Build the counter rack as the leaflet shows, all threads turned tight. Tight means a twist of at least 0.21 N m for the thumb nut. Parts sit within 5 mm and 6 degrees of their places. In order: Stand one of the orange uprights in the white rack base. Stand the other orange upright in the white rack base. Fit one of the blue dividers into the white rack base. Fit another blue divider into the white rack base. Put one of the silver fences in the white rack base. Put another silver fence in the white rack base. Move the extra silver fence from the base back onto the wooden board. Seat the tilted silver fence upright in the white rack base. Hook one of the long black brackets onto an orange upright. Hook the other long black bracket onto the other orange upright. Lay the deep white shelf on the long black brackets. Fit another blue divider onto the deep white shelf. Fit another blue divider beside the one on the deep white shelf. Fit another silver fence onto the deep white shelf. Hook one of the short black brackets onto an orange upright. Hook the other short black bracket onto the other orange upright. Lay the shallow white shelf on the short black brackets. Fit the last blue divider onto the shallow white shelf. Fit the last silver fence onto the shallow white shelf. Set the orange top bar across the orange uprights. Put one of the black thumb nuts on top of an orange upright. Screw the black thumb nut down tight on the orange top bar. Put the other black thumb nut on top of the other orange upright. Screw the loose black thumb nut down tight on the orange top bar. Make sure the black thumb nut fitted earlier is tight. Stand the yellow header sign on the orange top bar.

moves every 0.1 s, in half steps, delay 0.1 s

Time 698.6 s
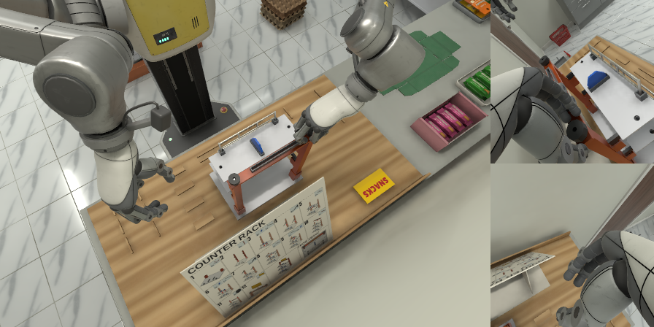C569 R458615277529594516461527412037t514524634i526577636m507578635r489543571e369549326 L536643323500600500589500545039t514477634i526422636m507422636r489457571e570585418

Lt500497501i500505500m500505500
Lt501496500m500505500
Lt501495500i500504500m500505500
Lt501495500i500506500m500506500
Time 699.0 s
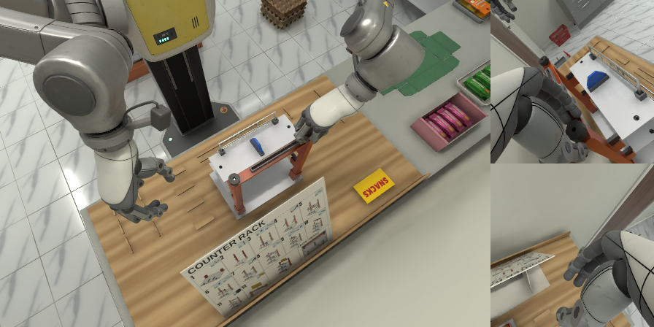C569 R458615278529594516461527412037t514524634i526577636m507578635r489543571e369549326 L536643324500600499590500545035t514475634i526424635m507424635r489457571e570585418

Lt501496500m500505500
Lt501496500i500505500m500505500
Lt500501500i499506500m500506500
Li499506500
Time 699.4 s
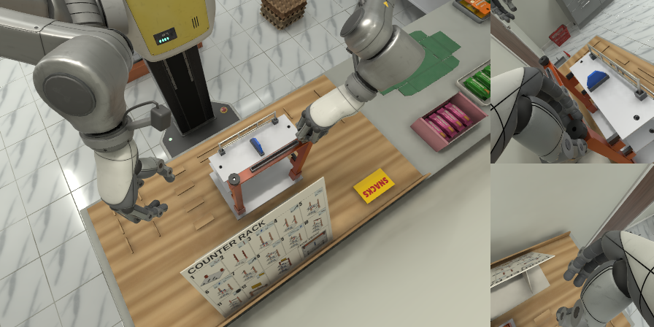C569 R458615278529594516461527412037t514524634i526577636m507578635r489543571e369549326 L536643324500600499590500545023t515471634i526431636m507432636r489457571e570585418

Lt501492498i499503499m500503498
Lt502477494i499508497m499507496r500500498
Lt504466487i498513494m499512493r500500497
Lt504465486i497516494m499514493r500500497
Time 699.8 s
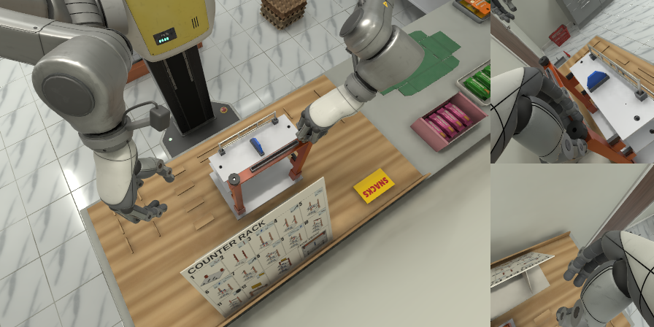C569 R458615277529594516461527412037t514524634i526577636m507578635r489543571e369549326 L536643323500600500590500544020t515470634i526433636m507434635r489457571e570585418

Lt504466487i497517494m500515493r500500497
L498496502500502500500t503467487r500500497
Lt503467487r500500497
Lt503467486i496517493r500499497
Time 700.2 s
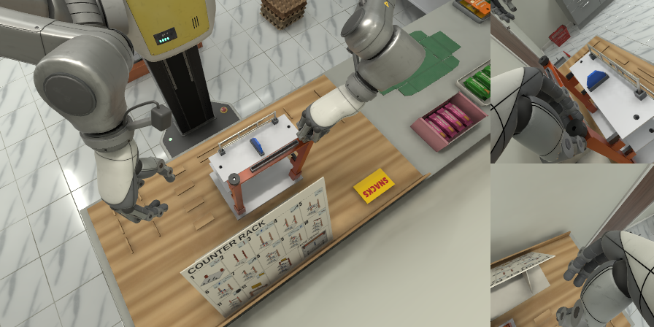C569 R458615278529594516461527412037t514524634i526577636m507578635r489543571e369549326 L537643324500600500590500544018t516468634i527433636m507434635r489457566e570585418

L498498504t503467486r500499497
L498498504500502500500t503467486r500499497
Lt503467487
L498498502500502500500t503467487r500499498
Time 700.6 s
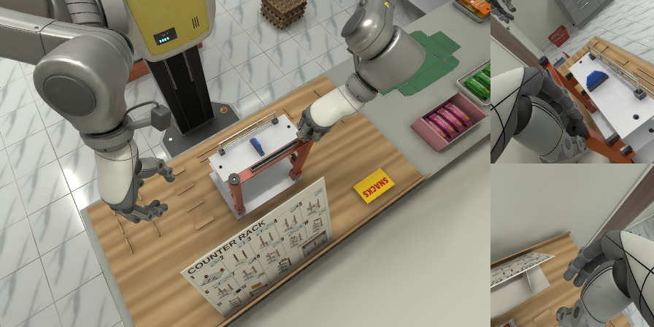C569 R458615278529594516461527412037t514524634i526577636m507578635r489543571e369549326 L537643324500600500590500543018t516468634i526433635m507434635r489456563e570585418

Lt503467487
Lt503467486r500499499
Lt503467486r500499499
Lt503467486
Lt503467486
Lt503467487
Lt503467487
L496496502t503467487e495496491
Lt503467486
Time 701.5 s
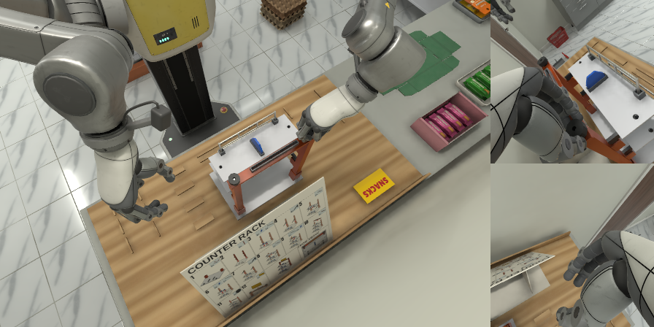C569 R458615278529594516461527412037t514524634i526577636m507578635r489543571e369549326 L537643324500600500590500543018t516468634i526433635m507434635r489454560e570586418

Lt503467486
Lt503467486
Lt503467486
L496496502500502500500t503467487
L496496502500508500500t503467487
L496496502500516500500t503467487
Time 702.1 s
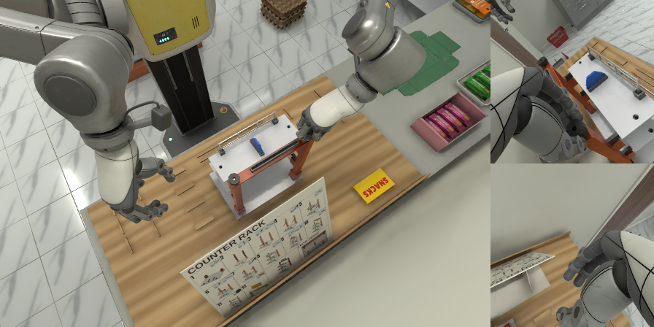C569 R458615278529594516461527412037t514524634i526577636m507578635r489543571e369549326 L537643324500600500590500543018t516468634i526433635m507434635r489454560e570585418

L496496502500522500500t503466487
L496496502500526500500t503467487
L496496502500524500500t503466487
L496496502500518500500t503466487
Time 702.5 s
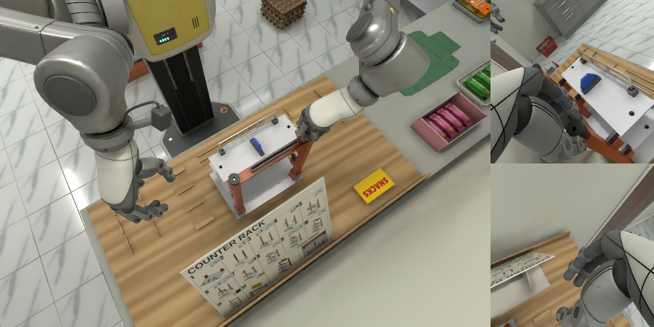C569 R458615278529594516461527412037t514524634i526577636m507578635r489543571e369549326 L536643324500600500595500532018t515468634i525433635m507435635r489454560e569587414

L496496504500512500500t503466486m499513494
Lt502466486
Lt502466486m499511495
Lt502466486
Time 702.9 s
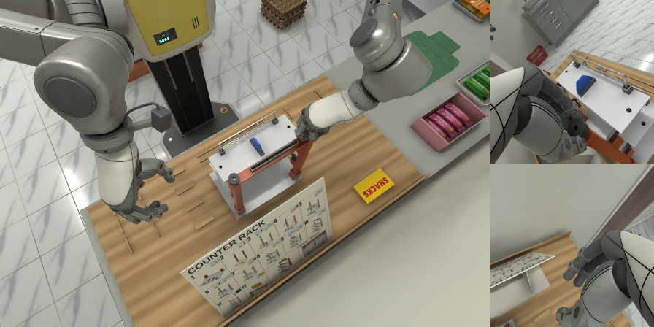C569 R458615277529594516461527412037t514524634i526577636m507578635r489543571e369549326 L536643323500600500598500521017t515468634i525433635m506437634r489454560e568588412

L495496506500502500500t502466486
L495494507500508500500t502466486
L495494507500514500500t502466486
L495494507500524500500t502466486e487508474
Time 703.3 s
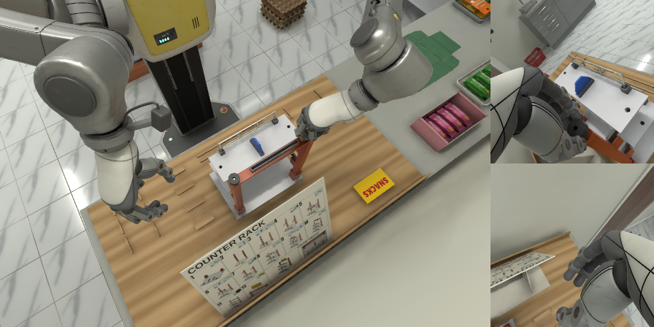C569 R458615277529594516461527412037t514524634i526577636m507578635r489543571e369549326 L536643323500600500598500518017t515468634i525433635m506437634r489454560e568589411

L495494507500530500500t502466486i498518493e482508466
L495494507500528500500t501467486i498519493
L495494509500520500500t501467486
L497494510500512500500t501467486m500508496
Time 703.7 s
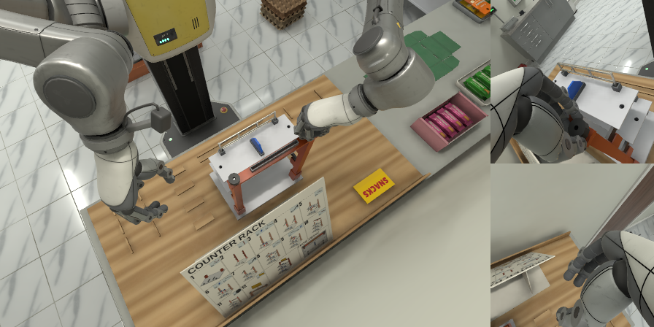C569 R458615277529594516461527412037t514524634i526577636m507578635r489543571e369549326 L536643323500600500600500500016t516468634i526432635m506439634r489454560e566590407

Lt501467486
Lt501467486
Lt501467487
Lt501467487
Lt501467486
Lt501467486
Lt500467486
Lt500467487
Lt500467487
Lt500467487
Lt500467487
Lt500467487
Lt500467487m500507497
Lt500467487
Lt500467487
Lt500467486
Lt499467486
Lt499467486
Lt499467486
Lt499467486
Lt499467486
Lt499467486
Lt499467486
Lt499467486
Lt499467486
Lt498467486i497520492
Lt498467486
Lt498467487
Lt498467487
Lt498467487
Lt498467487
L497494510500504500500t498467487
L497494512500512500500t498467486
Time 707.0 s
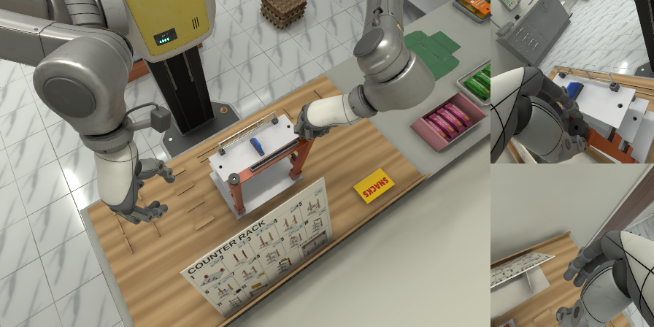C569 R458615277529594516461527412037t514524634i526577636m507578635r489543571e369549326 L536643323500600500600500497016t516468634i526432635m506438634r489454560e565590406

L496494514502518498500t498467486m501506497
L497494512502522498500t498467486
L499494512500524500500t497467486
L499494512500524500500t497467486
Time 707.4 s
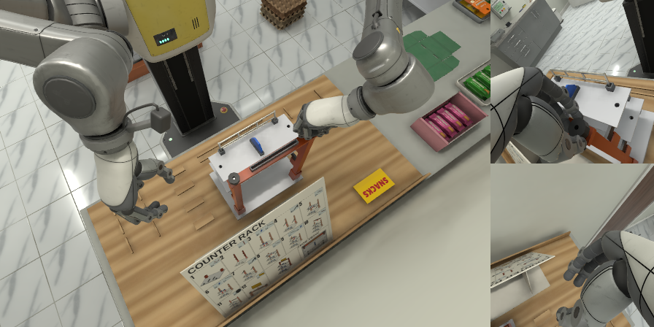C569 R458615277529594516461527412037t514524634i526577636m507578635r489543571e369549326 L536643323500600500599500488016t516468634i526432636m506439634r489454560e564591403

L499494512500524500500t497467486
L501494510500524500500t497468487i496521492e479504469
L503496510502522500500t497468487i496522492m500503499
Lt497469487
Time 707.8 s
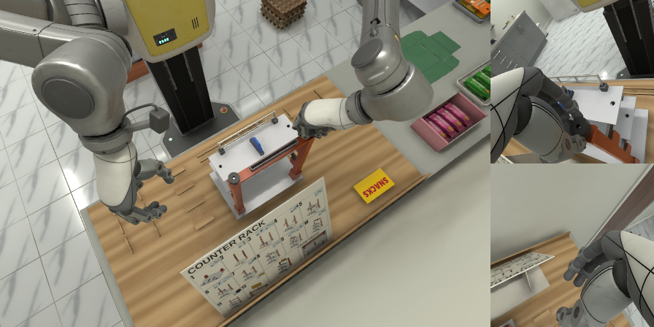C569 R457615277529594516461527412037t514524634i526577636m507578635r489543571e369549326 L536643323500600499596500473015t516467634i526431636m507441634r489454560e561592399

Lt497468487
Lt497469487i497522491
L502494514t497469487
L499498508500500500500t496469487
Lt496468487
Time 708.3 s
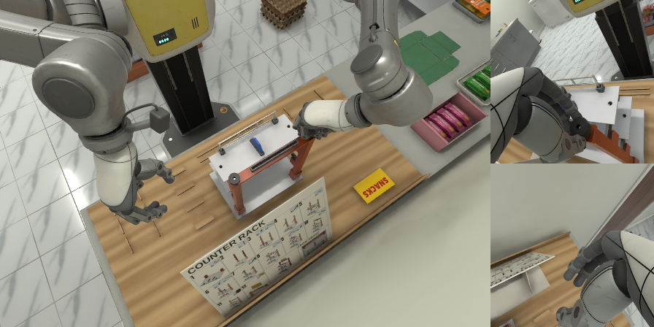C569 R458615277529594516461527412037t514524634i526577636m507578635r489543571e369549326 L536643322500600500595500468015t516467634i525432636m507441634r489454560e560592398

L501496508t496469487
Lt496469487m500501499
Lt496469487
L499498506500500500500t496469487
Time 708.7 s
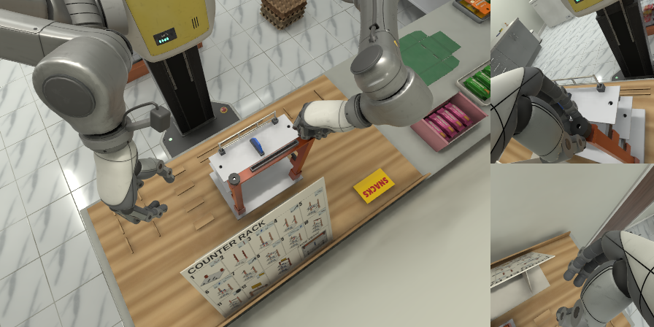C569 R458615277529594516461527412037t514524634i526577636m507578635r489543571e369549326 L536643322500600500595500468014t516466633i525432636m507441634r489454560e559593397

Lt495469487
Lt495469487
Lt495469487
Lt497478492i499516494
Lt498493498i500505499m500501500
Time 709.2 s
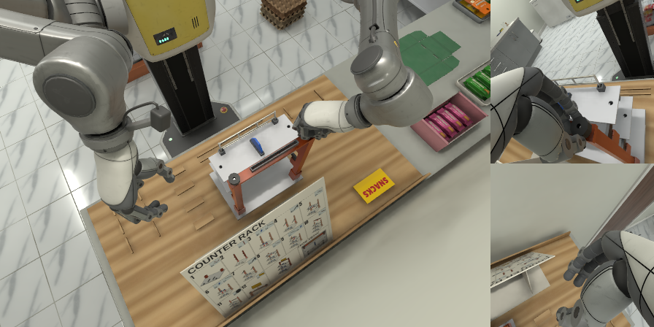C569 R458615277529594516461527412037t514524634i526577636m507578635r489543571e369549326 L536643322500600500595500469014t516467633i526432636m507441634r489454560e559593397

Lt500501500i499500500m500499500
Li499499500
Lm500498500
Lt500499500i500499500m500498500
Lt500501499i500496500m500496500
Lt499505500i500493500m500488501r500501504
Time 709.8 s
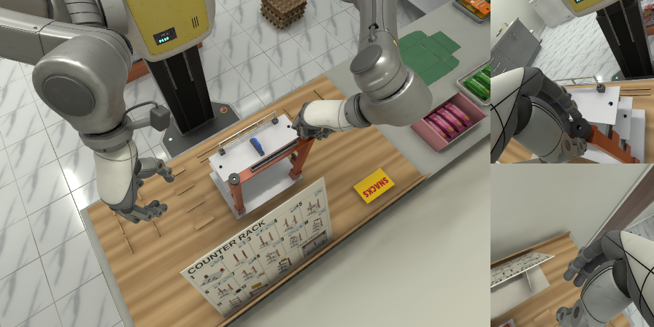C569 R458615277529594516461527412037t514524634i526577636m507578635r489543571e369549326 L536643322500600500595500468019t515470634i525430636m507439634r489454560e559593397

Lt498509500i500491500m500483501r500501506
Lt498510500i501492500m500485501r500501506
Lt499505500i501496499m500492500r500501506
Lt500501500i501500499r500501505
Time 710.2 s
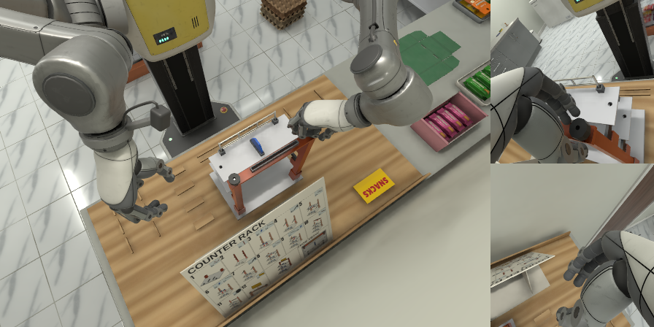C569 R458615278529594516461527412037t514524634i526577636m507578635r489543571e369549326 L536643323500600500595500468040t514478634i525421636m507423635r489455565e559593397

Li500501500r500501504
hold
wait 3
L502498504500502500500
L502498504500504498500
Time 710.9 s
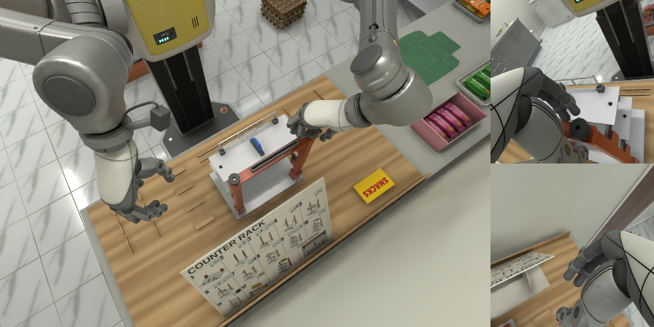C569 R458615277529594516461527412037t514524634i526577636m507578635r489543571e369549326 L536643323500600500595500468042t514479634i525420635m507420635r489456571e559593397

hold
hold
hold
Le501526492
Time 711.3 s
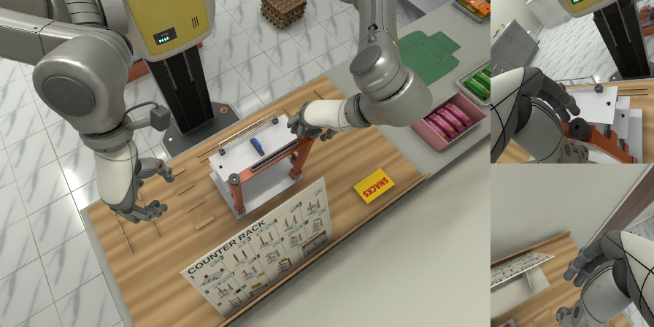C569 R458615277529594516461527412037t514524634i526577636m507578635r489543571e369549326 L536643323500600500594500467042t514479634i525420635m507420635r489456571e559593397

Le505548493
Le505556493
Le501556490
Le497556488
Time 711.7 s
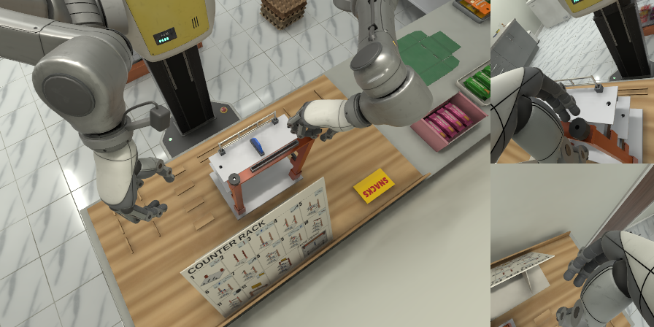C569 R458615277529594516461527412037t514524634i526577636m507578635r489543571e369549326 L536643323500600500594500467042t514479634i525420635m507420635r489456571e560600396

Ri500501500m500501500 L499486506500498500500t499504500i500496500m500496500e497540494
L503460510500492500500t499507500i500492500m500492500e500504502
L507442513500484500500t498510500i500489500m500490501e503476506
L507438509500476500500t498511500i500489500m500489500e505468513
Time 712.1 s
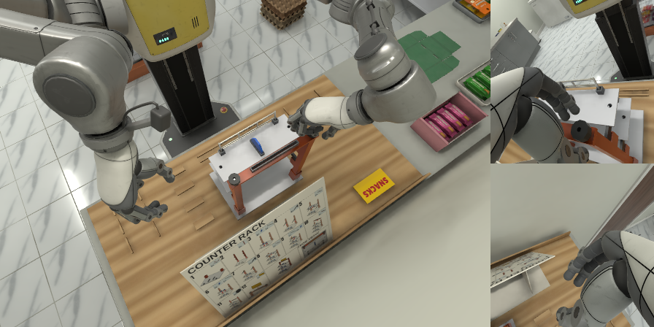C569 R458615277529594516461527412038t514524634i526578636m507578635r489543571e369549326 L536639323500600500595500469049t513482634i525417636m507416635r489456571e561607396

L518448502500468500500t498511500i500489500m500489500
L541462497498464500500t498509500i500491500m500491500
L559482495498462500500
L563500495500462500500
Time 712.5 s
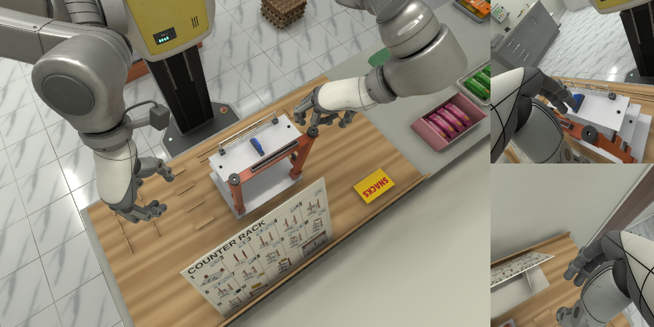C569 R458614278529594516461527412038t514524634i526578636m507578635r489543571e369549326 L539629324501600500599500487073t511493634i526404636m507404635r489456571e564601400

L561514495500462500500m500499500
L557524494498462500500
L551534496498462500500
L541542497498462500500e519520526
